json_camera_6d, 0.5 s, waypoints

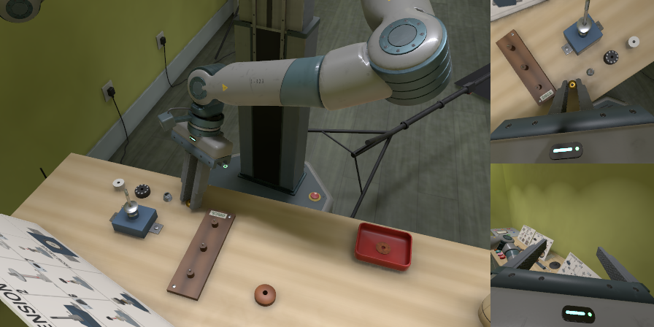R -356 -425 571, 33 69 -64, -94 24 -22, 128. L -116 75 866, -21 85 49, -71 -48 52, 21. Camera 1463, -2 -73 -69
{"right": {"position": [-0.356, -0.425, 0.571], "rotation": [-0.003, -0.679, -0.734, -0.944, 0.244, -0.221], "gripper": 0.128}, "left": {"position": [-0.116, 0.075, 0.866], "rotation": [-0.677, 0.232, -0.699, -0.705, -0.477, 0.524], "gripper": 0.021}}

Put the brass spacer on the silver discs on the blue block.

{"right": {"position": [-0.356, -0.425, 0.571], "rotation": [-0.002, -0.679, -0.734, -0.944, 0.243, -0.222], "gripper": 0.128}, "left": {"position": [-0.121, 0.034, 0.824], "rotation": [-0.689, 0.224, -0.689, -0.691, -0.487, 0.534], "gripper": 0.011}}
